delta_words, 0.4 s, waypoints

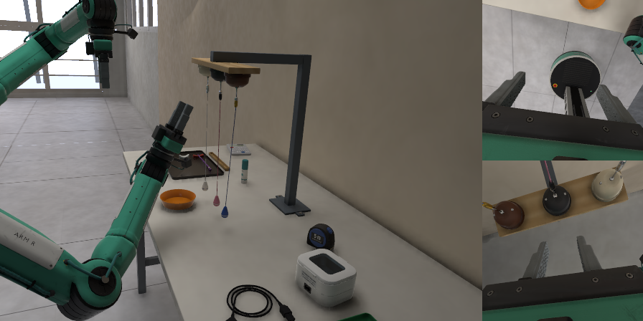R -146 192 1015, 40 -88 25, -49 3 87, 44. L -404 148 1128, 0 100 0, 39 0 -92, 110. Camera 548, 2 32 95, 100 -5 0

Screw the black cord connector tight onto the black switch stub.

R right 42 up 8 away 36 tipaway 3 cw 20 tipright 14 close 6 L right 0 tipaway 0
